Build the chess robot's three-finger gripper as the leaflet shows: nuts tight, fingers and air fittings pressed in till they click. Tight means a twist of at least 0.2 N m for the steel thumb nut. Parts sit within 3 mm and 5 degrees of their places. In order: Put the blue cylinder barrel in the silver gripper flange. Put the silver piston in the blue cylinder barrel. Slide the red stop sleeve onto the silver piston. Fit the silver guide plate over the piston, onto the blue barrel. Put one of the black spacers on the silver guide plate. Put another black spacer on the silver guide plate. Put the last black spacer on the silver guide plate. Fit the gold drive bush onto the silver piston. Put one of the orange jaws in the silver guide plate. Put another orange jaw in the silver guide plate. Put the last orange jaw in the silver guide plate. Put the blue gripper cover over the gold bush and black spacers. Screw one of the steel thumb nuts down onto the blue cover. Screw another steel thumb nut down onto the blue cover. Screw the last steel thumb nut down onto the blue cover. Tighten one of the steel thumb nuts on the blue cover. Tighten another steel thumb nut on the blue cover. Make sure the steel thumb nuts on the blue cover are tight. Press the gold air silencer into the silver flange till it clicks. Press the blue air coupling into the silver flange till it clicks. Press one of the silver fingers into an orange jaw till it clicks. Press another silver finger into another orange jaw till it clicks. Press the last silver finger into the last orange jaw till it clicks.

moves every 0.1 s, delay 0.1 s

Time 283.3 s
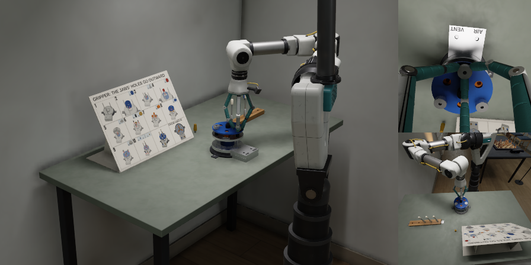C523 R539731802500600500411500454019t500484698i514508698m487508698e623655829

R500499499501446501500t500499500i502500500m499501500
R500499498500437500500t500498500i502500499m498502499
R500498498500434500500t500497500m498502500
R500498498500434500500i502501500m498502500
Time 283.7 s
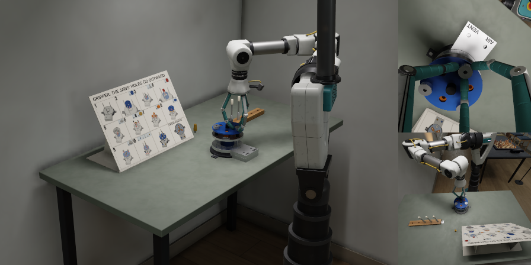C523 R539731802500600500450500413024t500482699i517510699m484509698e623655829

R500498498500434500500t500498500
R501499498500433500500t500497501i502502501m497501501
R500499498500433500500i502501501m497501501
R500499498500433500500
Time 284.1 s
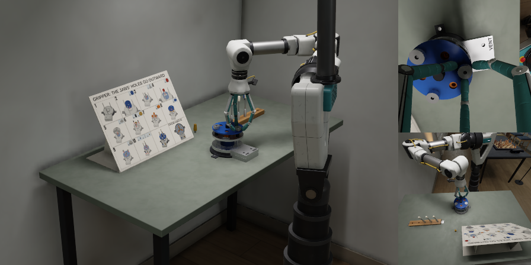C523 R539730802500600500526500403030t500478699i519511699m482511698e623655829

R500498498500434500500t500499500
R500498498501433500500
R500498498500433500500
R500498498500433500500
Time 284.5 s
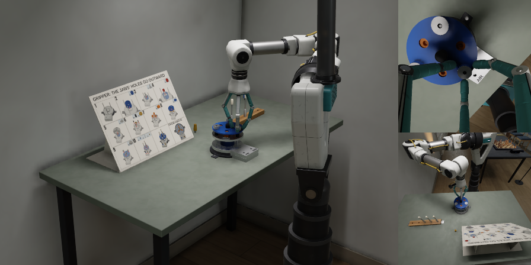C523 R539730802500600500587500450033t500477699i520511700m480511699e623656829

R500498499500434500500
R500499499500434500500
R500499498500433500500
R500499498500433500500
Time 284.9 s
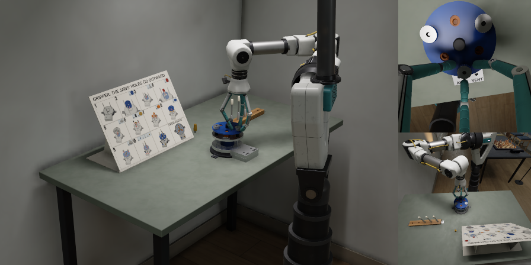C523 R539730802500600500596500527033t500476699i520511700m480511699e623656829

R500499498500433500500
R500499499500434500500
R500498498500434500500
R500498499500433500500
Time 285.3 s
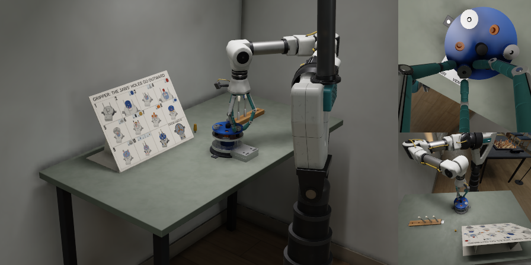C523 R539730802500600500549500587033t500476699i520511700m480511699e623655829

R500498498500433500500
R500499498500433500500
R499499498500433500500
R499499499500433500500
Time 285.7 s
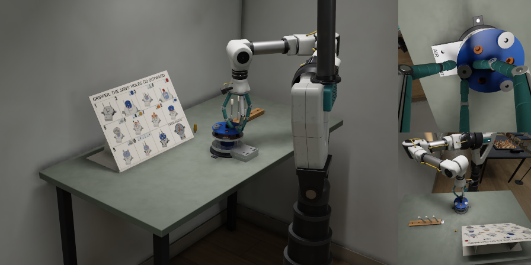C523 R539730802500600500472500596033t500476699i520511700m480511699e623655829

R500499499500434500500
R500498498500434500500
R500498498500437500500
R500498498500455500500
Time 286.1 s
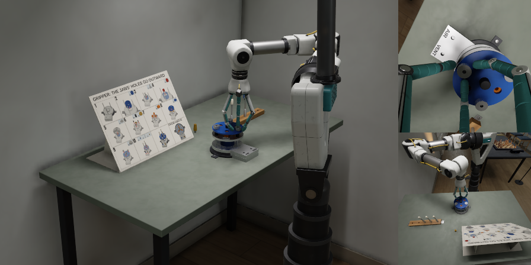C523 R539730802500600500412500548033t500476699i520511700m480511699e623655829

hold
hold
hold
hold
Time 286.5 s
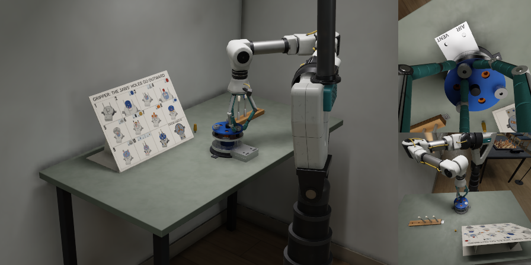C523 R539730802500600500401500511033t500476699i520511700m480511699e624654829

Rt500502500i497498500m501499501
R500499498501501500500t500508500i495497500m506497501
R500499498501503500500t500510500m509495500
R499499498500506500500t500505500i495497500m505497500
R499499499500511500500i498499499m502499499
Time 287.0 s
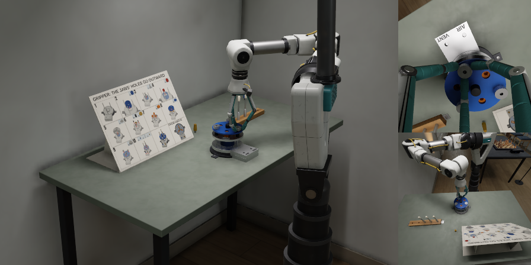C523 R539730802500600500401500512022t500483700i516509700m485509700e623655829

R499499499500517500500t500509496i487493495m512493495
R500499499500529500500t500517493i479489491m520488491
R500498498500540500500t500517494
R499498498500549500500t500517494i478489491m520488491
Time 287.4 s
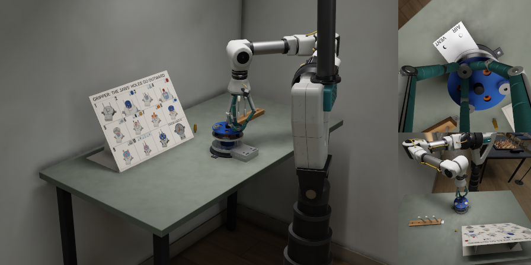C523 R539730802500600500405500530019t500484699i515507699m487507699e623655829

R499498498500553500500t500515495i479489492m518489493
R499498498500554500500
R499498498500555500500t500518494i478487491m522489491
R499498499501555500500t500520493i475485489m525487489
